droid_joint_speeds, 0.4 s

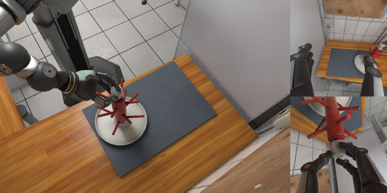R joints 131 88 -105 109 -69 24 -2, 535 -390 1195, 52 48 -70, -59 80 11, 32, tips 0 -24 145, 23 8 148, 0 25 146, -23 -2 142. L joints 141 33 -101 132 -56 -21 -104, 526 -16 1313, 79 -44 -42, -49 -87 -1, 126, tips 0 76 145, 23 -74 147, 0 -74 147, -23 -74 147. Torso joints 757. Base. Camera 757 -650 1846, -16 40 -90, 89 45 4

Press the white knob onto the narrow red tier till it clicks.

[-0.04, 0.03, -0.02, 0.03, 0.05, -0.03, -0.01, 0.87, 0.000, 0.000, 0.000, 0.000, 0.000, 0.000, 0.000, 0.000, 0.000, 0.000, 0.000, 0.000, 0.00, 0.00, 0.00, 0.00, 0.00, 0.00, 0.00, 0.00, 0.000, 0.000, 0.000, 0.000, 0.000, 0.000, 0.000, 0.000, 0.000, 0.000, 0.000, 0.000, 0.000, 0.000, 0.000, 0.000]
